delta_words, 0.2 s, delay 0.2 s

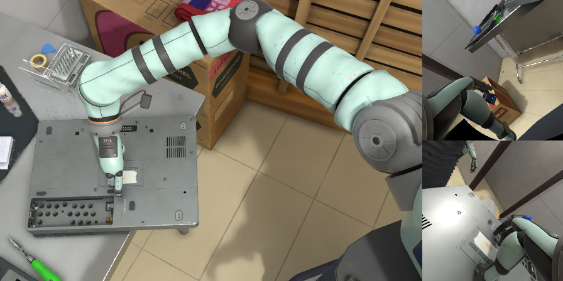R -181 915 364, -1 100 -4, 4 -4 -100, 43, tips 12 1 98, 13 76 99, 5 37 62. L 169 976 49, 0 100 0, 94 0 34, 81, tips 13 10 103, 18 -89 104, 3 -89 105. Camera 949, 0 90 44, 100 0 0

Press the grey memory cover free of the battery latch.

R down 3 near 4 tipnear 4 close 2t502502500i500500500m500500500 L left 1 tipaway 0
